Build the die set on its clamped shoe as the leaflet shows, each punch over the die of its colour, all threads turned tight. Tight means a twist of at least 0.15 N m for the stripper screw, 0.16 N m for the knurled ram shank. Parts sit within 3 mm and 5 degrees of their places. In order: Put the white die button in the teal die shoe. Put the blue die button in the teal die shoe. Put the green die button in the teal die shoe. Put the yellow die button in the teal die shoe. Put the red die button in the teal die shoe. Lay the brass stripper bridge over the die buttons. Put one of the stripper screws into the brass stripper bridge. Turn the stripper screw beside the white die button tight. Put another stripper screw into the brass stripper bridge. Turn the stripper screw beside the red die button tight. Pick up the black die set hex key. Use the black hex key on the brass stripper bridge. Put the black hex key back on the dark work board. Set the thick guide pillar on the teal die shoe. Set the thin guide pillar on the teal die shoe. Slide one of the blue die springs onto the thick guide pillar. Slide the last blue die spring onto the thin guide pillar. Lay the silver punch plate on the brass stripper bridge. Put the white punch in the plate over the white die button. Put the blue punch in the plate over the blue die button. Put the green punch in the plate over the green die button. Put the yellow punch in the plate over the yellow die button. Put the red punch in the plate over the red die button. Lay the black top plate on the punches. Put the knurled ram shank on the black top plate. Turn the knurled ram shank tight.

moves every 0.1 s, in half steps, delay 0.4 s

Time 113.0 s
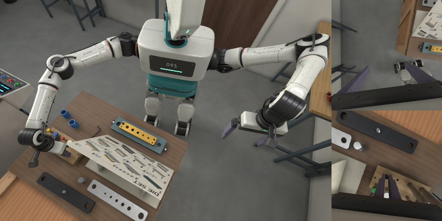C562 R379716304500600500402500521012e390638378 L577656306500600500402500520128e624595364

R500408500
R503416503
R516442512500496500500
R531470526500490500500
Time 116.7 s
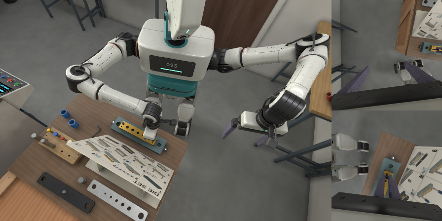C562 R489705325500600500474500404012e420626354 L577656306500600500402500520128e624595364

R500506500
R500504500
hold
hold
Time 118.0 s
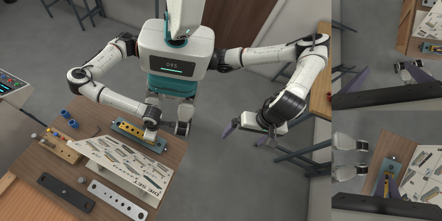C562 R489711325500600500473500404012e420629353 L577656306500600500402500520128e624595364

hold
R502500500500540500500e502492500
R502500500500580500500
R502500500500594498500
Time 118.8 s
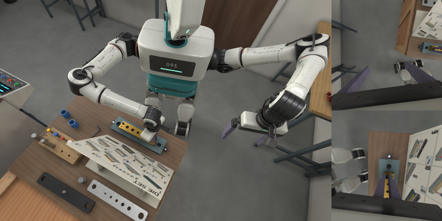C562 R489714325500600500439500421012e421629353 L577656306500600500402500520128e623595364

R500500500500596500500
R500500500500596500500
R498500500500596500500
R498500500500596500500e506484501
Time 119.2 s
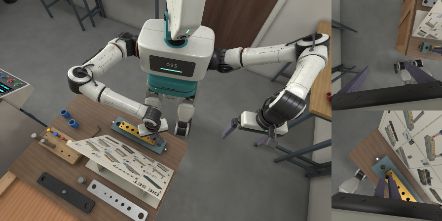C562 R489714325500600500402500482012e421627353 L577656306500600500402500520128e624595364

R498500500500596500500
R498500500500596500500
R498500500502596500500
R498500500502596500500
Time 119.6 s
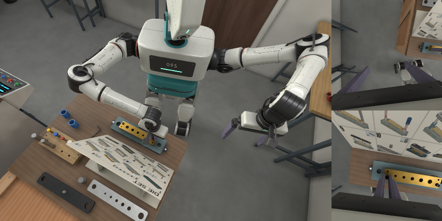C562 R489714325500600500414500552012e422625353 L577656306500600500402500520128e624595364

R498500500500590502510
R498500501500556502500
R498500501500520500500
hold
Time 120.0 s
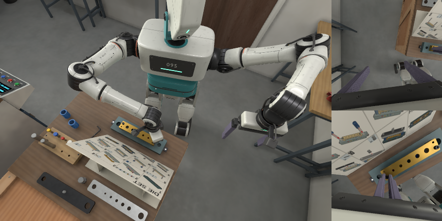C562 R489714325501600500471500596012e423623353 L577656306500600500402500520128e624595364

R500500500500492500500
R500500500500454502500
R500500500500414500500e500506498
R500500500502396500500
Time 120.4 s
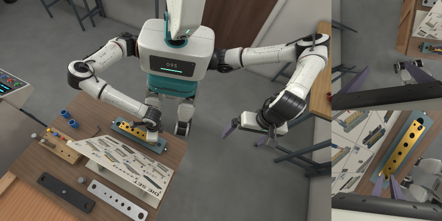C562 R489714325500600500505500600022e423621354 L577656306500600500402500520128e623595364

R500500500500394500500
R500500500500392500500
R500500500500392500500
R500500498500392500500
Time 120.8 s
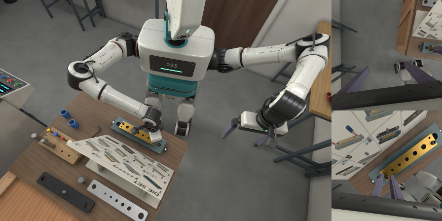C562 R489714325500600500462500593022e423622353 L577656306500600500402500520128e623595364

R500500500500392500500
R498500500500394500500
R500500500500394500500e496506501
R500500500500392500500
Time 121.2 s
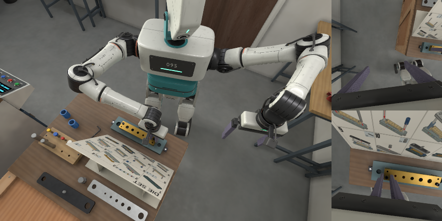C562 R489714325500600500407500536022e422625353 L577656306500600500402500520128e624595364

R500498500500392500500
R500500500500394500500
R500500500500392498500
R500500502500392500500e496504501
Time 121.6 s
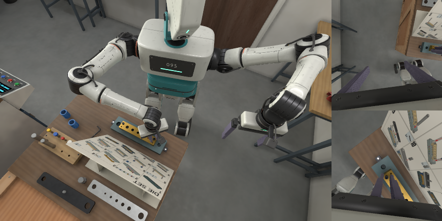C562 R489714325500600500410500457022e421628353 L577656306500600500402500520128e624595364

R500500500500394500500
R502498500500392500500
R500500500500392500500
R500500500500394500500
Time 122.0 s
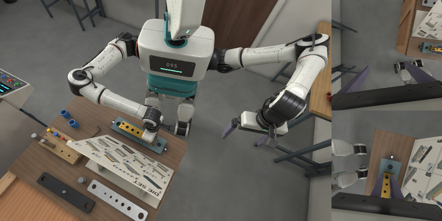C562 R488714325500600500470500405022e420630353 L577656306500600500402500520128e623595364

R500500500500394500500e502504499
R500500498500392500500
R500500500500392500500
R500500500500392500500
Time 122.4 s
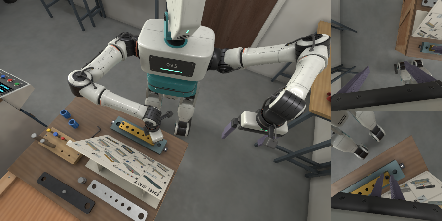C562 R489713325500600500549500413022e420632353 L577656306500600500402500520128e623595364

R500500500500392500500
R500500500500394500500e500500500
R500500500500394500500
R500498500500392502500
